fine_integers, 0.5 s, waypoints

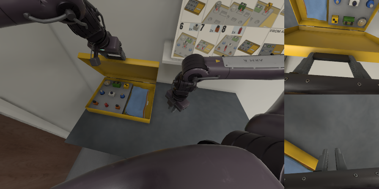R 342 -254 120, 0 1 -100, -96 -27 0, 15. L 574 -5 350, 51 -26 -82, 45 89 0, 80. Base. Head -15 52. Camera 129 -21 599, 59 -16 -79, -26 -97 0
34228,-25394,12048,-25032,18924,95,1548,57367,-505,34976,5831,24784,-1856,7994,0,0,0,-2629,9062

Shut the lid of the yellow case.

34214,-25385,12049,-25030,18919,92,1548,55996,-71,34555,5738,25001,-1795,7395,-11,9,2,-2609,9065
